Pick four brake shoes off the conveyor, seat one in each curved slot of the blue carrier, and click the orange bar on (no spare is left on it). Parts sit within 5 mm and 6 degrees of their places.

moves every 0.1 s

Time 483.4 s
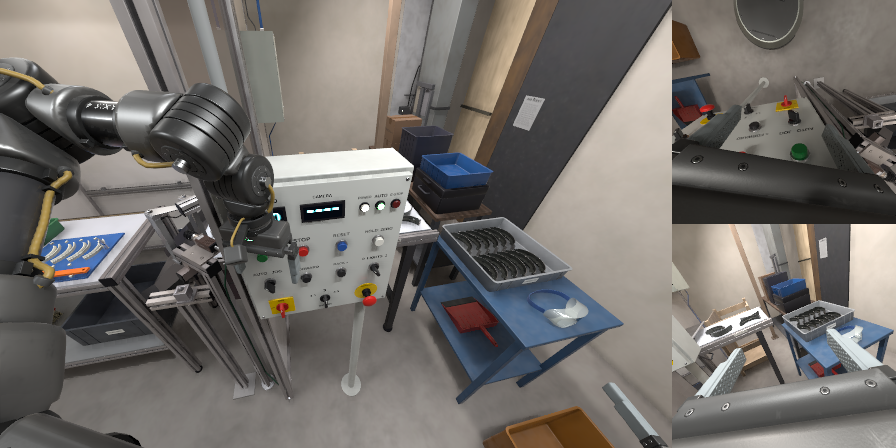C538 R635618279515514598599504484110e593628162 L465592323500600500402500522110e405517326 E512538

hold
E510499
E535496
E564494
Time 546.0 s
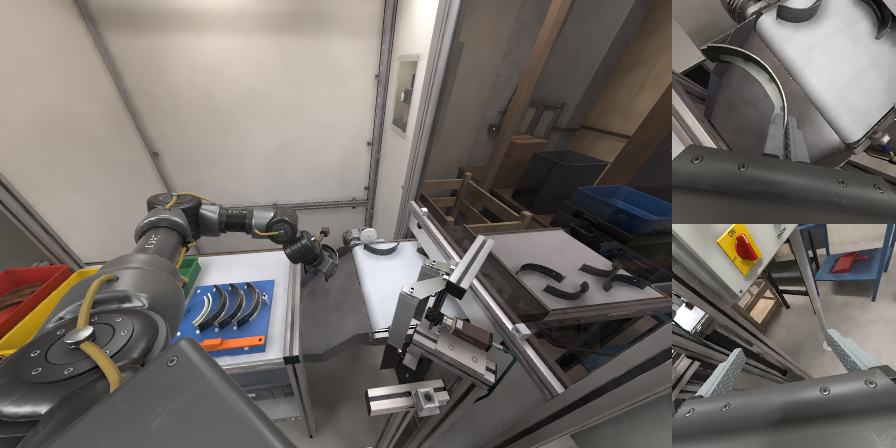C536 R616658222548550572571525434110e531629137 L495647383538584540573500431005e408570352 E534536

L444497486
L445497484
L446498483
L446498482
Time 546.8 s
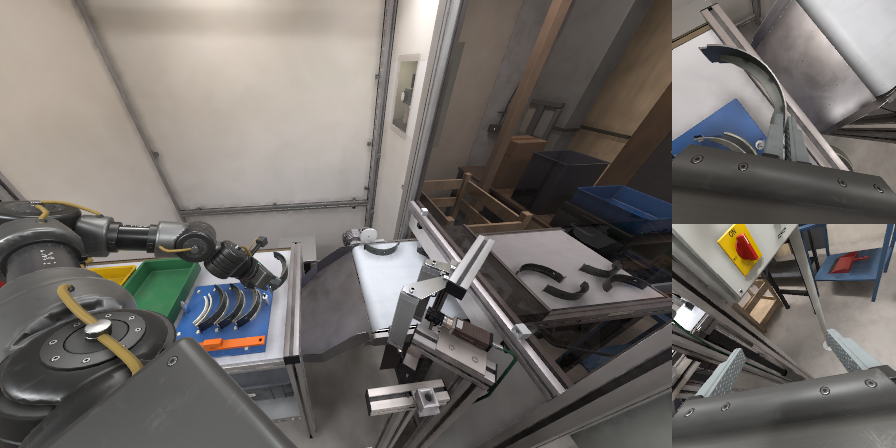C536 R616658222548550572571525434110e531629136 L450645369538584540573500431005e372558321 E534536

L448499477
L449498478
L448499478
L448499477
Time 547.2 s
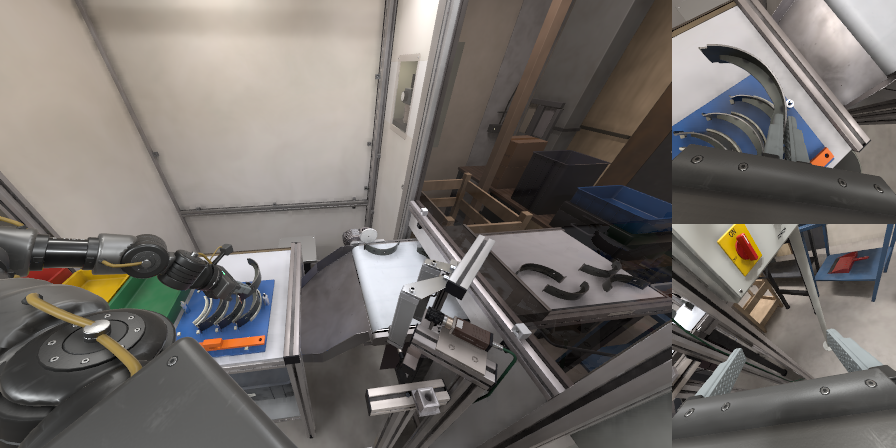C536 R616658222548550572571525434110e531629136 L429645360538584540573499431005e362549302 E534536

L449498477e487483454
L448498478e490485456
L448499479e494487462
L446503480e496489467
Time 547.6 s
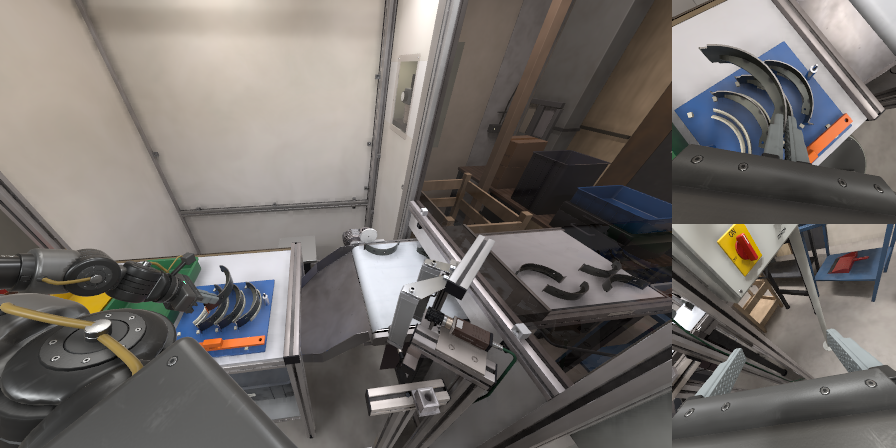C536 R616658222548550572571525434110e531629136 L407644352538584539573499431005e357543285 E534536

L448507483e497495473
L456510489
L464511494501500501500
L479508497
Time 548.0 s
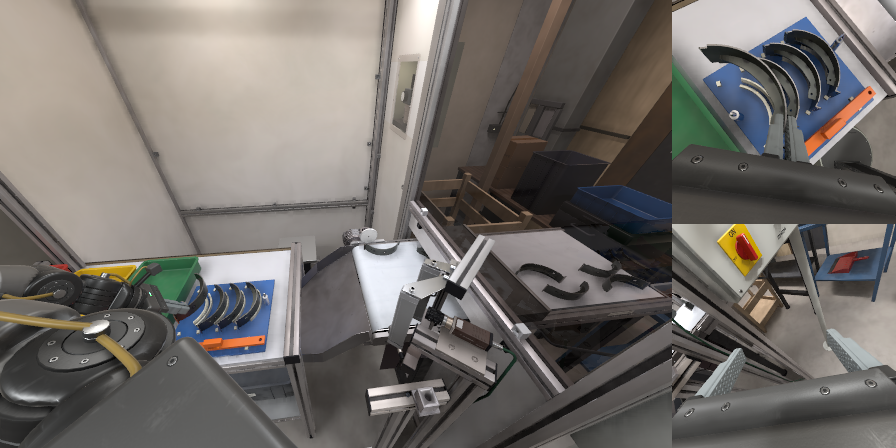C536 R616658222548550572571525434110e532629136 L389648346538584540573500431005e356542277 E534536

hold
L500499500
hold
hold
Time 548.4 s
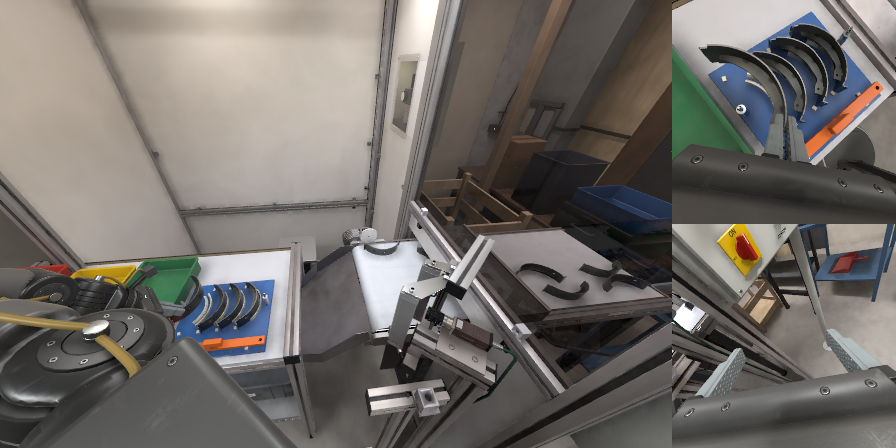C536 R616658222548550572571525434110e531629136 L387649346537584540573500431005e356542277 E534536

hold
L500513500500501499500
L500526500
L501529500
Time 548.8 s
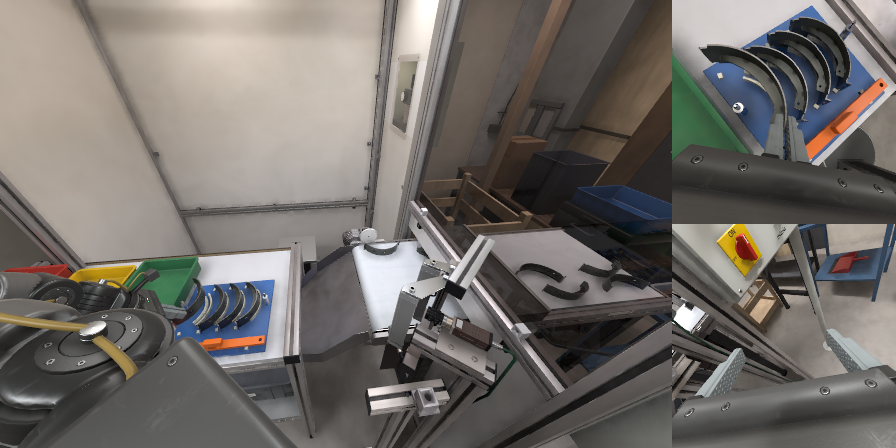C536 R616658222548550572571525434110e531629137 L387654346539584539572499431005e356545280 E534536

L500523501
L500518500
L500514499500501500525
L501507499
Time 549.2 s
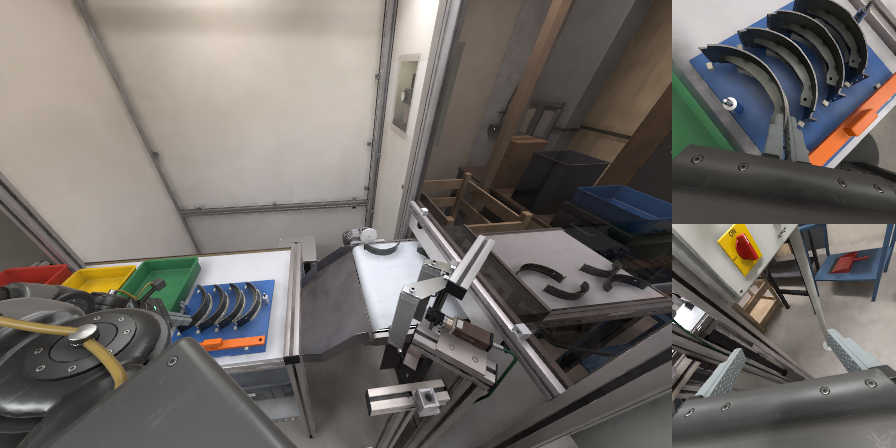C536 R616658222548550572571525434110e531629136 L387663346539584539572499430005e356551284 E534536

hold
L500500500
hold
hold
L500500500
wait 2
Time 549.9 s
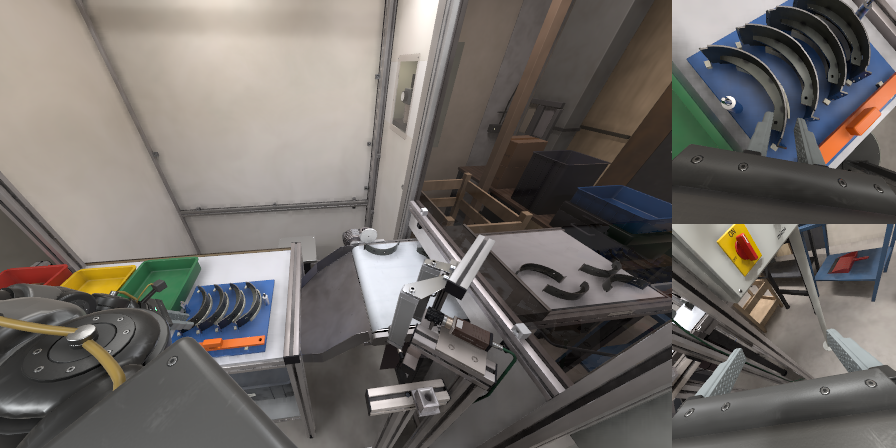C536 R616658222548550572571525434110e531629136 L387663346539584539571499430030e356551285 E534536

L501484500
L502470499500501500516e499481484
L508467493500506499500
L515474489501512498500
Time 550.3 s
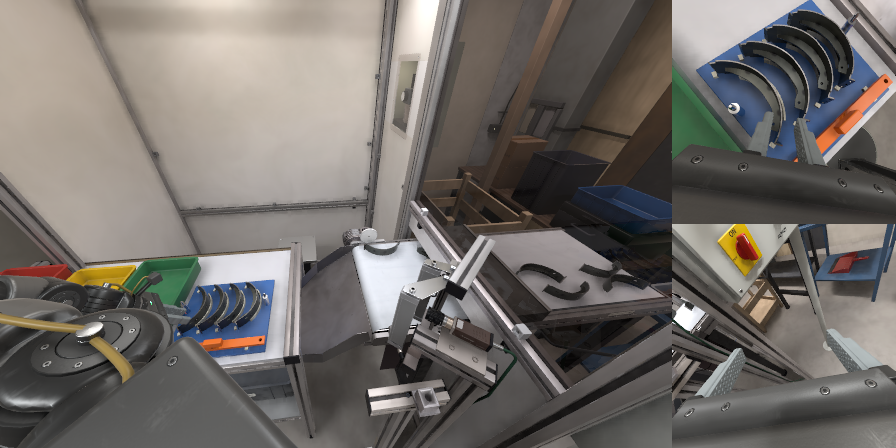C536 R616658222549550572571525434110e531629136 L388654345540583538569499428035e356545280 E534536

L520484488502516497500
L520493488502517496500
L521497487502517496500
L520498486502518496500
